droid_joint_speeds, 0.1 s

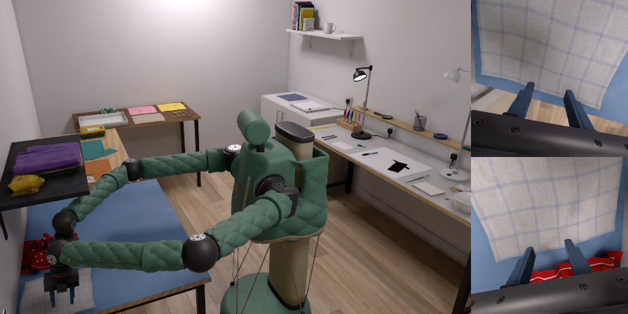R joints 89 16 -88 69 80 -85 -36, 975 30 48, 18 0 -98, 98 0 18, 50. L joints 100 34 -106 74 95 -76 -50, 983 236 48, 13 0 -99, -99 0 -13, 50. Torso joints 471. Base. Camera 838 1439 1065, -38 -84 -40, -91 41 0

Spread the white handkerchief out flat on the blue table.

[-0.06, -0.16, 0.06, -0.45, 0.23, -0.17, -0.31, 0.55, -0.11, -0.17, 0.04, -0.38, 0.18, -0.21, -0.19, 0.55, 0.000, 0.000, 0.000, 0.00]
